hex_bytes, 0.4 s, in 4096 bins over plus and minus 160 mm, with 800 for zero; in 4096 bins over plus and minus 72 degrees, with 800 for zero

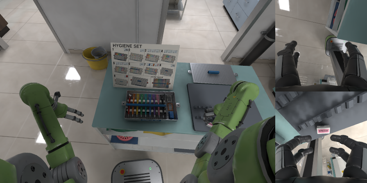R 415 703 243, -11 97 -22, 89 -1 -46, 44, tips 19 -30 130, 18 30 131, -18 30 130, -18 -30 130. L -368 653 246, 0 100 0, 100 0 10, 126, tips 18 74 147, 18 -74 147, -18 -74 147, -18 74 147. Base. Head -6 57. Camera 1640, 0 84 54, 100 0 0

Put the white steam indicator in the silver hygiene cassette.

7EA83B87A7FC8027E1A69800800800800800800800800800800800800800800800800800800000800800800800800800800800800800800800800800800800800
